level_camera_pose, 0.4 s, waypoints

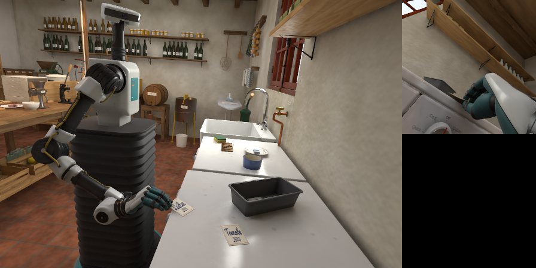R -85 443 671, 96 26 -11, 25 -97 -3, 0, tips 15 41 124, 21 54 125, 3 53 126, -13 47 122, -28 50 109. Camera 452, 2 26 96, 100 -7 0
R479611418596526489525403497000t500500500i500500500m500500500r500500500l500500500

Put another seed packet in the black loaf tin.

R488596416597523492523403501000t501514495i499491496m501492496
